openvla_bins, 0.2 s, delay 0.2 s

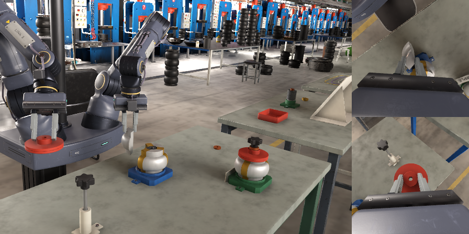R -358 52 964, 9 93 -36, -97 1 -23, 39. L -164 41 1262, -6 95 30, 96 -2 28, 25. Base. Camera 554, 6 -96 -29

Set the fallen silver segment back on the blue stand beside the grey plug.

128 128 128 128 128 128 64 146 138 115 127 151 135 30 128 128 128
